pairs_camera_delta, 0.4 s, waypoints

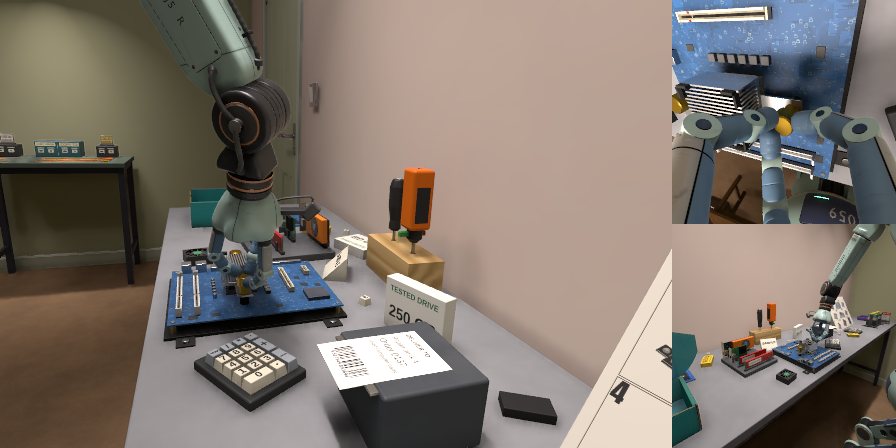R -137 78 621, -15 82 54, -25 50 -83, 13, tips 0 -14 143, 9 10 143, -16 -4 143. Base. Camera 303, 4 -97 -25

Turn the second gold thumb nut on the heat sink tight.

position x=-4 y=+2 z=+2 rotation rx=-7.9 ry=+39.6 rz=+26.5 grip=-13 thumb thumb_x=+0 thumb_y=+14 thumb_z=-8 index index_x=-17 index_y=-14 index_z=-13 middle middle_x=+24 middle_y=+0 middle_z=-12 | base forward=+0 left=+0 turn_left=+0.0
